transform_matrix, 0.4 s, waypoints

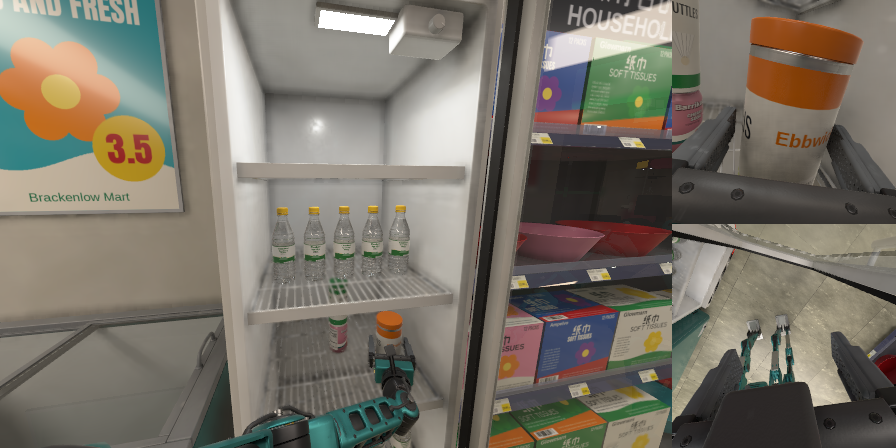R 483 -226 445, 0 0 -100, 0 -100 0, 94. L 716 270 125, 88 48 3, 48 -88 0, 94. Camera 117 53 599, 81 56 -17, 57 -82 0
right matrix: 1.000 -0.001 0.000 0.483 -0.001 -1.000 0.001 -0.226 0.000 -0.001 -1.000 0.445; gripper: 0.094
left matrix: -0.031 0.482 0.876 0.716 -0.015 -0.876 0.481 0.270 0.999 0.002 0.034 0.125; gripper: 0.094

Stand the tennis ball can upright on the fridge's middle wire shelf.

right matrix: 1.000 -0.001 0.000 0.483 -0.001 -1.000 0.000 -0.226 0.000 0.000 -1.000 0.445
left matrix: -0.030 0.483 0.875 0.666 -0.016 -0.876 0.483 0.244 0.999 0.000 0.034 0.125
